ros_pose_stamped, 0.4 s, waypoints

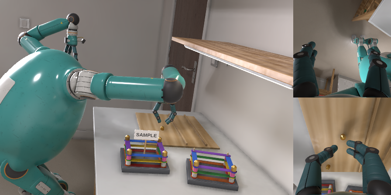R 482 -248 64, 0 0 -100, 91 -42 0, 22, tips 0 -20 145, 12 19 146, -12 19 146. L 265 390 236, 0 -1 -100, 0 -100 1, 126, tips 0 75 145, 12 -74 147, -12 -74 147. Base. Camera -450 -1351 537, 58 78 -25, 82 -57 11
right_pose: {position: {x: 0.4816, y: -0.2483, z: 0.0637}, orientation: {x: 0.842, y: 0.540, z: 0.000, w: 0.001}}
right_gripper: {position: 0.0217}
right_thumb: {thumb_x: 0.0000, thumb_y: -0.0200, thumb_z: 0.1451}
right_index: {index_x: 0.0115, index_y: 0.0190, index_z: 0.1461}
right_middle: {middle_x: -0.0115, middle_y: 0.0188, middle_z: 0.1464}
left_pose: {position: {x: 0.2646, y: 0.3899, z: 0.2358}, orientation: {x: 1.000, y: -0.001, z: -0.002, w: 0.005}}
left_gripper: {position: 0.1261}
left_thumb: {thumb_x: 0.0000, thumb_y: 0.0751, thumb_z: 0.1454}
left_index: {index_x: 0.0115, index_y: -0.0740, index_z: 0.1466}
left_middle: {middle_x: -0.0115, middle_y: -0.0740, middle_z: 0.1466}
base: {forward: 0.0000, left: 0.0000, turn_left: 0.000}

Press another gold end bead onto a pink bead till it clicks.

right_pose: {position: {x: 0.4875, y: -0.2352, z: 0.0613}, orientation: {x: 0.841, y: 0.540, z: 0.002, w: 0.003}}
right_gripper: {position: 0.0219}
right_thumb: {thumb_x: 0.0000, thumb_y: -0.0194, thumb_z: 0.1450}
right_index: {index_x: 0.0115, index_y: 0.0189, index_z: 0.1458}
right_middle: {middle_x: -0.0115, middle_y: 0.0185, middle_z: 0.1463}
left_pose: {position: {x: 0.2645, y: 0.3900, z: 0.2359}, orientation: {x: 1.000, y: -0.001, z: -0.001, w: 0.005}}
base: {forward: 0.0001, left: 0.0002, turn_left: 0.000}
